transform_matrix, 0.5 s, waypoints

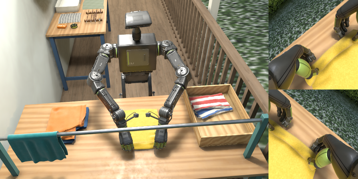R 664 -88 838, -11 13 -98, 98 20 -9, 29, tips 15 25 124, 21 69 125, 4 69 125, -13 69 122, -28 71 109. L 664 71 837, -12 -14 -98, -98 20 9, 29, tips 15 -25 124, 21 -69 126, 4 -69 126, -12 -69 121, -28 -71 109. Base. Camera 1586 -81 2119, -75 2 -66, 6 100 -3
right matrix: -0.182 0.977 -0.115 0.664 0.971 0.197 0.132 -0.088 0.152 -0.087 -0.985 0.838; gripper: 0.029; thumb: 0.015 0.025 0.124; index: 0.021 0.069 0.125; middle: 0.004 0.069 0.125; ring: -0.013 0.069 0.122; little: -0.028 0.071 0.109
left matrix: -0.180 -0.976 -0.119 0.664 -0.970 0.196 -0.142 0.071 0.162 0.090 -0.983 0.837; gripper: 0.029; thumb: 0.015 -0.025 0.124; index: 0.021 -0.069 0.126; middle: 0.004 -0.069 0.126; ring: -0.012 -0.069 0.121; little: -0.028 -0.071 0.109
base: 0.000 0.000 0.000

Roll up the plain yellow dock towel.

right matrix: -0.180 0.973 -0.142 0.665 0.971 0.199 0.133 -0.088 0.157 -0.114 -0.981 0.821; thumb: 0.015 0.025 0.125; little: -0.027 0.072 0.109
left matrix: -0.176 -0.974 -0.146 0.664 -0.971 0.196 -0.136 0.071 0.162 0.118 -0.980 0.822; thumb: 0.015 -0.025 0.125; ring: -0.012 -0.070 0.121; little: -0.028 -0.072 0.109
